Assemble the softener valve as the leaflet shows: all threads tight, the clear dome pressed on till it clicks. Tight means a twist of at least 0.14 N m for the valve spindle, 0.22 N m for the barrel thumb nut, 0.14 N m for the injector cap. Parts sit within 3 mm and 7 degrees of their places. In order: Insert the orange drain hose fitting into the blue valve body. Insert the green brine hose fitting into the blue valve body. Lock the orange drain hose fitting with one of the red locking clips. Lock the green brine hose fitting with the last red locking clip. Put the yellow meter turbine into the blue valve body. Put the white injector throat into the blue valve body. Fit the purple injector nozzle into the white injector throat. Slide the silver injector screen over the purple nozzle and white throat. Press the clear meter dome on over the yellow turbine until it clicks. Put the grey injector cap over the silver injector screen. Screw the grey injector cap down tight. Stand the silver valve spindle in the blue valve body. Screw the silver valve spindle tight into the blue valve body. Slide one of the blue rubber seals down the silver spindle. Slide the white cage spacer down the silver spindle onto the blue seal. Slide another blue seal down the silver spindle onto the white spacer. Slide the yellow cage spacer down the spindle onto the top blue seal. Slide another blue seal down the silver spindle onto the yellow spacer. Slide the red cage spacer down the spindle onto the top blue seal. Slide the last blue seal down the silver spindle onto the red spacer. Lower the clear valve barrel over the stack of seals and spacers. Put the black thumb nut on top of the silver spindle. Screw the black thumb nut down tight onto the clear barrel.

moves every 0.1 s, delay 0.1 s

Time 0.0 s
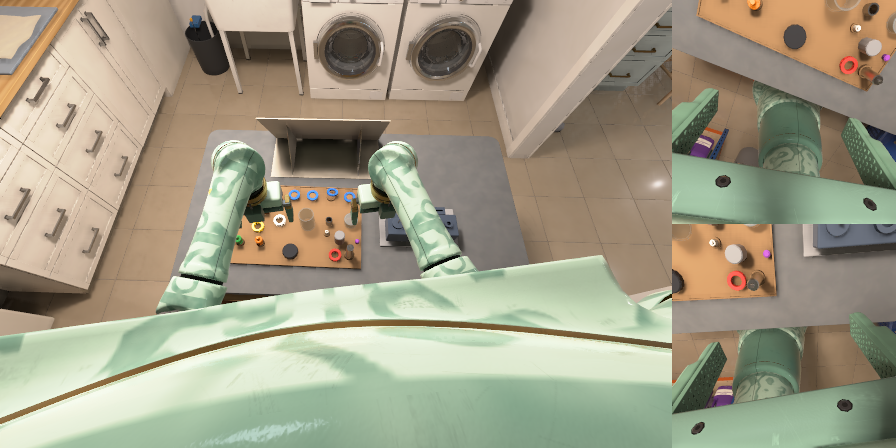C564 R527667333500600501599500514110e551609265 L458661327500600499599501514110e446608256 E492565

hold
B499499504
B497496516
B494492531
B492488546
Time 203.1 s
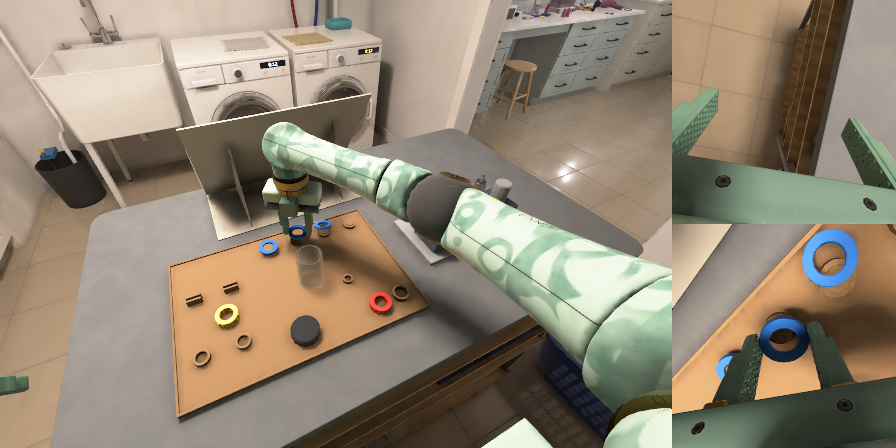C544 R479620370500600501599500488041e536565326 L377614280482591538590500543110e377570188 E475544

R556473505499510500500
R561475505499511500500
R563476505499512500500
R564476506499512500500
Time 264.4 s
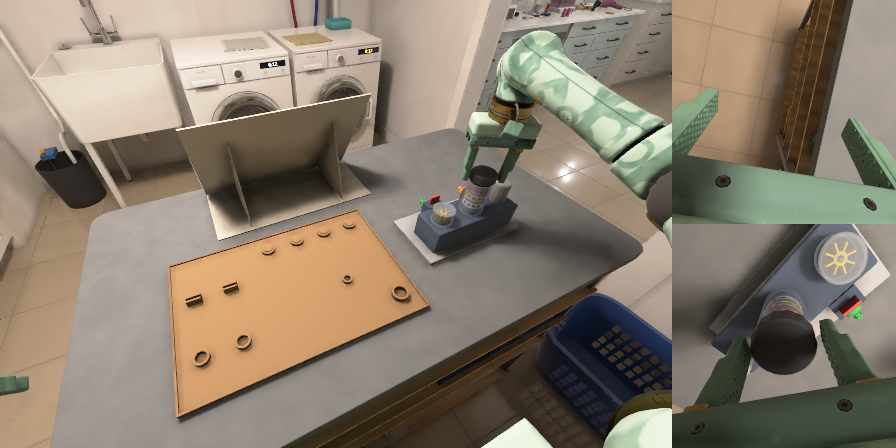C544 R576591380500600499400500501062e604553315 L376614280481591538590500543110e376570188 E475544

R500500500500445501500
R501500499500452501483
R501500499500490500500
R500499500500532499500
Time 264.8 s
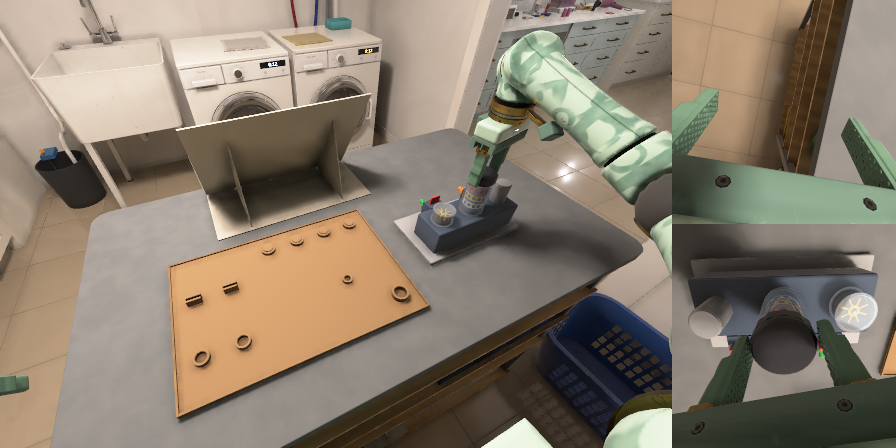C544 R577591380500600499423500436053e603556316 L377614280481591538590500543110e376570188 E475544

R500500500500554499500
R500500500500558499500
R500500500500558498500
R500500500500557498500
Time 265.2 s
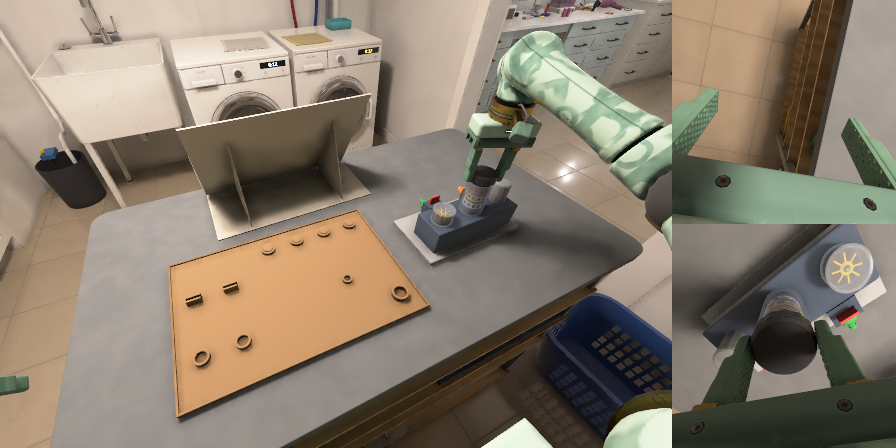C544 R576591380500600499400500506053e604554316 L376614281481591538590500543110e376570188 E475544

R501500500500557498500
R501500500499558498500
R501500500499558498500
R501500500499557497500
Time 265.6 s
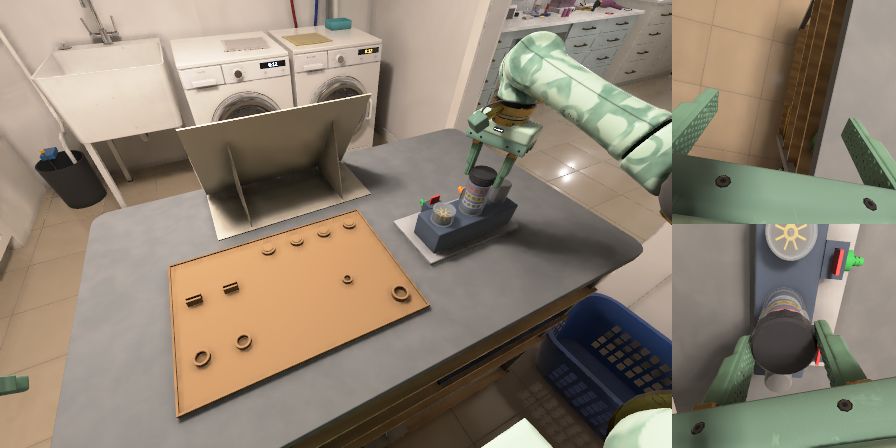C544 R576591380499600500438499578053e605551315 L376614281481591538590500543110e376570188 E475544

R501500500498557498500
R501499500498557498500
R500499500498558498500
R500499500498557499500
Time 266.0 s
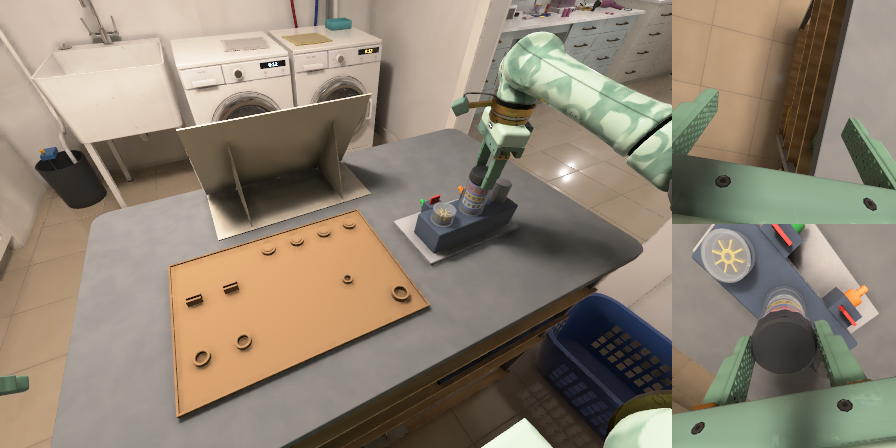C544 R576591380500600500516500599053e606548315 L377614281481591538590500543110e376570188 E475544

R500499500499557500500
R501499500499558500500
R501500500499558500500
R501500500499557500500
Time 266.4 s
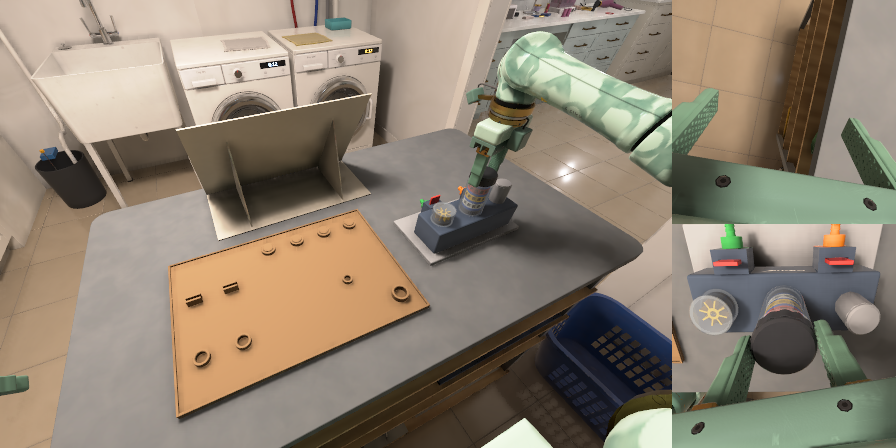C544 R576592380501600500584499554053e606546315 L377614281481591538590500543110e377570188 E475544

R500500500499557500500
R500500500500558499500
R501500500500558499500
R501500500500557499500
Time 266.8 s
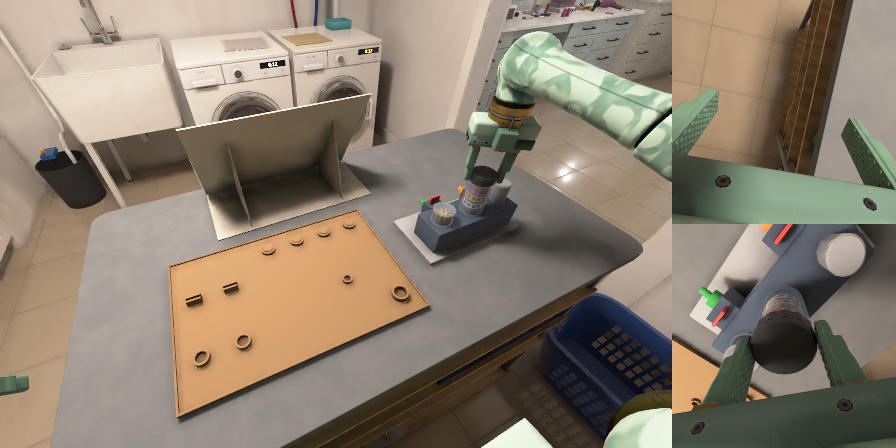C544 R576592380501600499596499473053e606545315 L376614281481591538590500543110e376570188 E475544

R501500500500557499500
R501500500500557499500
R501500500500557499500
R501500500499554499500
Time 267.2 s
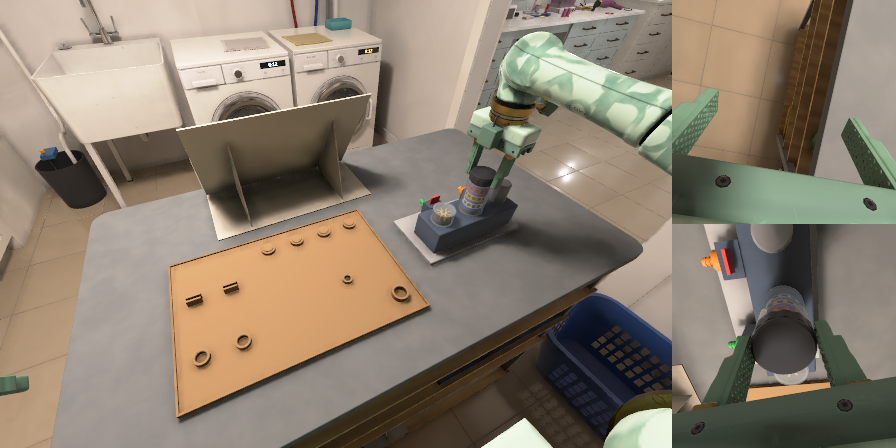C544 R576592380500600499545500411053e607543315 L377614281481591538590500543110e377570188 E475544

R501500500499535499500
hold
hold
R501499500499500499500
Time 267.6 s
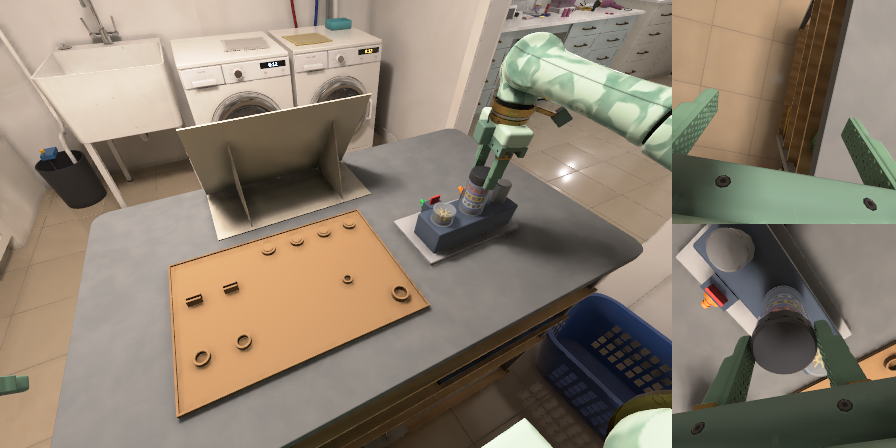C544 R576592380500600500506500400053e607542314 L377614281481591538590500543110e377570188 E475544

hold
hold
R500500500500500500500
hold
hold
hold
R500500500500500500500
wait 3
R500500500500496500515
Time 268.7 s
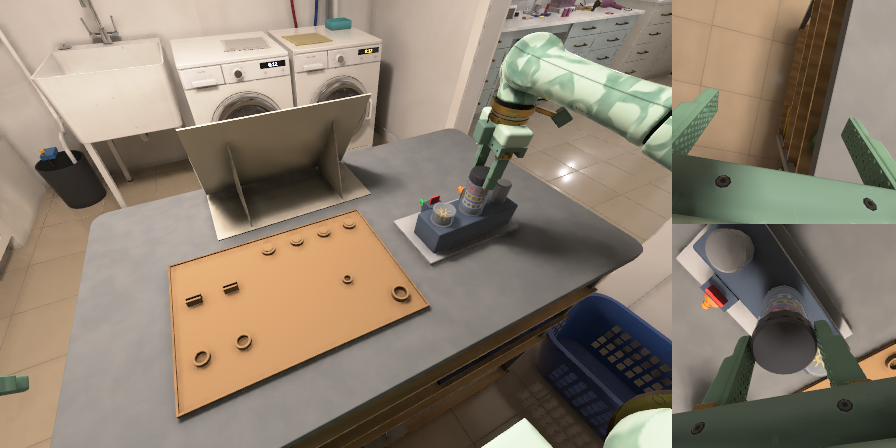C544 R576592380500600500504500400053e607542314 L376614281481591538590500543110e376570188 E475544

R500500500499475499509
R501499499499454499500
R500499499499444500500
R500499499500443501500
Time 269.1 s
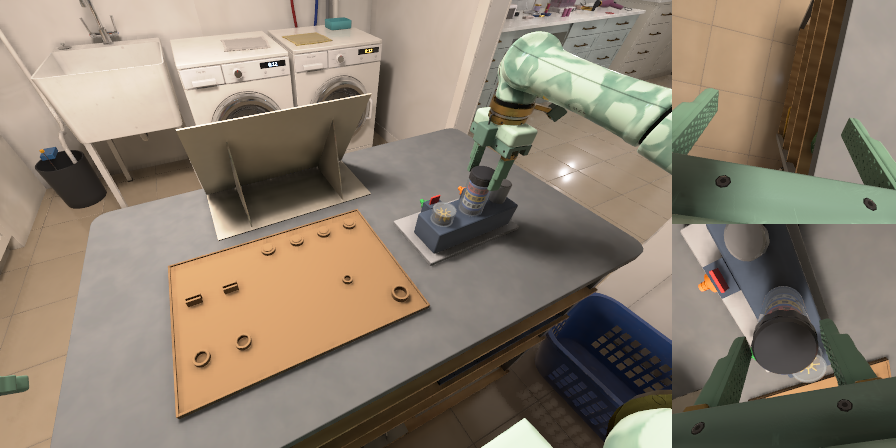C544 R576592380501600499538499407062e607543315 L377614280481591538590500543110e377570188 E475544

R500500500500443501500
R501500500500443501500
R500500500500443500500
R500499499500442500500
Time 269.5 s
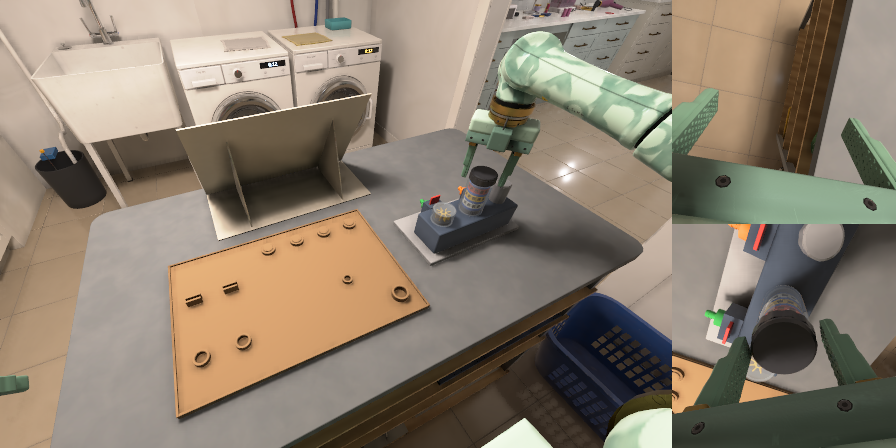C544 R576592380500600499594499465062e606545315 L376614280481591538590500543110e376570188 E475544

R500500499500442501500
R500500499500443501500
R500500500500443501500
R500499500500442500500
